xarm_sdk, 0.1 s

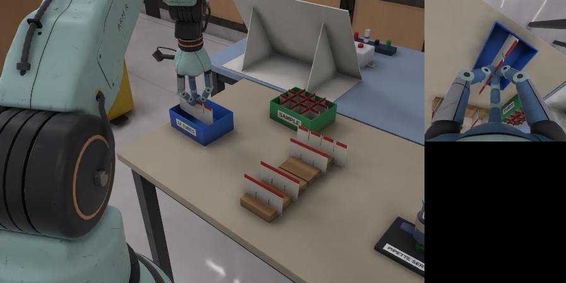R 505 355 98, 2 5 -100, 100 -5 1, 0, tips 0 -9 146, 5 4 147, -7 4 146. Camera -101 -343 644, 55 59 -60, 70 -72 -6
arm.set_servo_cartesian([504.5, 355.3, 98.0, 179.2, -2.8, 87.0])
arm.set_gripper_position(0)
arm.move_thumb(0.0, -8.5, 146.4)
arm.move_index(4.6, 3.8, 146.9)
arm.move_middle(-6.5, 4.0, 146.2)

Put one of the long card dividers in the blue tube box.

arm.set_servo_cartesian([504.7, 357.0, 85.6, 179.2, -1.7, 87.0])
arm.set_gripper_position(5)
arm.move_thumb(0.0, 2.9, 139.7)
arm.move_index(-10.7, -6.2, 136.3)
arm.move_middle(7.5, -4.0, 136.7)
